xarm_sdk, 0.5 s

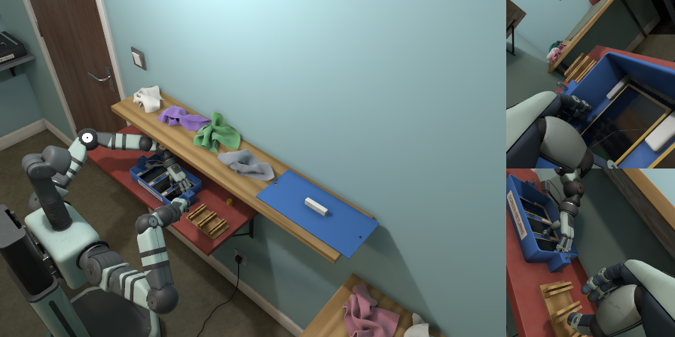R 382 -236 961, 21 12 -97, 84 49 24, 26, tips 13 20 104, 18 59 105, 4 59 105, -11 60 102. L 529 -24 823, -8 -15 -99, -2 99 -15, 79, tips 12 7 104, 18 -86 105, 3 -83 105, -11 -85 102. Base. Camera -137 -1096 2116, 53 50 -69, 69 -72 1
right.set_servo_cartesian([382.4, -236.3, 961.5, 166.0, 0.0, 120.6])
right.set_gripper_position(275)
right.move_thumb(12.9, 19.9, 104.3)
right.move_index(18.1, 58.8, 105.3)
right.move_middle(3.6, 58.6, 104.9)
right.move_ring(-10.9, 59.6, 101.8)
left.set_servo_cartesian([529.0, -23.7, 822.8, -171.5, -4.7, -179.8])
left.set_gripper_position(830)
left.move_thumb(12.5, 6.8, 104.2)
left.move_index(18.1, -85.6, 104.9)
left.move_middle(3.5, -83.3, 105.4)
left.move_ring(-10.7, -85.0, 101.8)
base.move(0.0, 0.0, 0.0)

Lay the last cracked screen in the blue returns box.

right.set_servo_cartesian([382.3, -236.6, 961.4, 166.0, -0.1, 120.6])
right.set_gripper_position(274)
right.move_thumb(12.8, 20.1, 104.3)
right.move_index(18.2, 58.7, 105.4)
right.move_middle(3.6, 58.8, 104.8)
left.set_servo_cartesian([529.0, -22.3, 827.4, -171.5, -4.7, -179.9])
left.set_gripper_position(850)
left.move_thumb(12.4, 6.6, 104.1)
left.move_index(18.1, -84.6, 104.9)
left.move_middle(3.5, -91.7, 104.1)
left.move_ring(-10.6, -85.1, 101.6)
